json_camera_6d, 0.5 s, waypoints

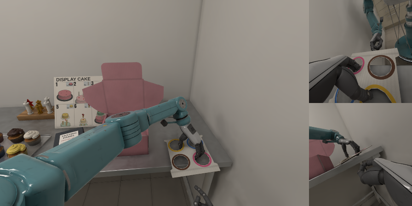R 133 383 530, -70 -7 71, 62 -56 55, 0, tips 33 78 95, 29 110 121, 5 40 64. L 156 221 645, -6 86 50, -76 -36 54, 62, tips 15 -7 125, 21 -84 125, 4 -82 125. Base. Head 39 28. Camera 1367, 0 -89 -46
{"right": {"position": [0.133, 0.383, 0.530], "rotation": [-0.357, -0.825, -0.439, 0.618, -0.561, 0.551], "gripper": 0.000, "thumb": [0.033, 0.078, 0.095], "index": [0.029, 0.110, 0.121], "middle": [0.005, 0.040, 0.064]}, "left": {"position": [0.156, 0.221, 0.645], "rotation": [-0.645, 0.350, -0.680, -0.762, -0.361, 0.537], "gripper": 0.062, "thumb": [0.015, -0.007, 0.125], "index": [0.021, -0.084, 0.125], "middle": [0.004, -0.082, 0.125]}, "base": [0.000, 0.000, 0.000], "head": [0.685, 0.483]}

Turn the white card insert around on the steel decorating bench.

{"right": {"position": [0.133, 0.382, 0.530], "rotation": [-0.357, -0.825, -0.439, 0.618, -0.561, 0.551], "gripper": 0.000, "thumb": [0.033, 0.078, 0.095], "index": [0.029, 0.111, 0.121], "middle": [0.005, 0.040, 0.064]}, "left": {"position": [0.156, 0.221, 0.645], "rotation": [-0.645, 0.350, -0.680, -0.762, -0.361, 0.537], "gripper": 0.083, "thumb": [0.015, 0.003, 0.125], "index": [0.021, -0.096, 0.126], "middle": [0.004, -0.096, 0.125]}, "base": [0.000, 0.000, 0.000], "head": [0.685, 0.483]}
